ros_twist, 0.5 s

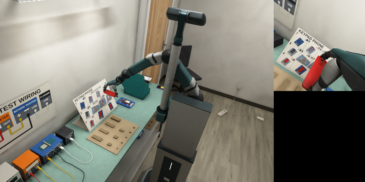R -26 637 285, -13 1 -99, 7 100 0, 96, tips 15 -19 120, 21 111 122, 4 111 123. Base. Camera -1076 -70 1150, 76 34 -55, 46 -88 9

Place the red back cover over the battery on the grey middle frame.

twist: {linear: {x: -0.009, y: 0.026, z: 0.130}, angular: {x: -0.02, y: 0.04, z: -0.03}}
gripper: {position: 0.096}
thumb: {thumb_x: 0.000, thumb_y: 0.000, thumb_z: 0.000}
index: {index_x: 0.000, index_y: 0.000, index_z: 0.000}
middle: {middle_x: 0.000, middle_y: 0.000, middle_z: 0.000}
cmd_vel: {linear: {x: 0.000, y: 0.000}, angular: {z: 0.000}}
